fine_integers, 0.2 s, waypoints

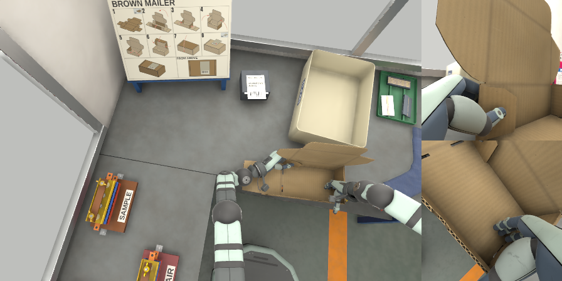R 485 -118 861, -49 -2 -87, 87 8 -49, 81, tips 13 -14 101, 18 93 102, 3 95 103, -14 95 100. L 600 34 857, 6 -94 -35, -86 12 -49, 0, tips 17 -37 101, 18 -53 107, 4 -45 105, -10 -39 101. Base. Camera 304 302 1827, 32 6 -94, 17 -98 0
48516,-11811,86120,-18512,-20107,5014,8060,1335,-1434,10090,1756,9325,10196,315,9468,10277,-1445,9486,9968,59955,3414,85686,11504,-18982,13741,0,1724,-3664,10133,1841,-5269,10657,424,-4525,10489,-959,-3895,10073,0,0,0

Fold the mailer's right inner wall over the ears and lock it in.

48599,-12924,86164,-17050,-21522,5514,8060,1279,-1518,10051,1750,9344,10189,308,9470,10278,-1623,9661,9880,59796,3722,84937,11549,-19037,13590,0,670,-5913,8738,1575,-2487,9307,438,-3729,10091,-981,-3691,9971,-7,6,-2
